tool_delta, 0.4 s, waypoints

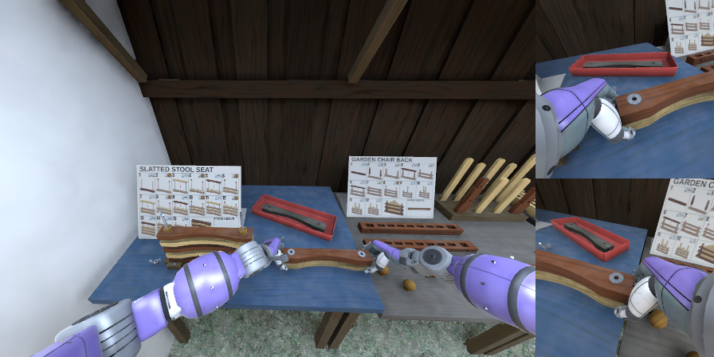R 339 593 366, -45 89 1, 3 0 100, 21, tips 15 22 124, 15 72 125, 6 44 66, -10 41 59. L 60 594 374, 45 89 -2, -3 0 -100, 21, tips 15 -22 124, 16 -72 125, 7 -44 67, -10 -41 59. Base. Head 2 33. Camera 1450, 0 55 84, 100 0 0

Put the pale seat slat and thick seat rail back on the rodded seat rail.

R532500454499500502485t501514497i502486497m500501496r499502497 L518500447499500501485t501483496i502517496m500499496r500499497 B501500500
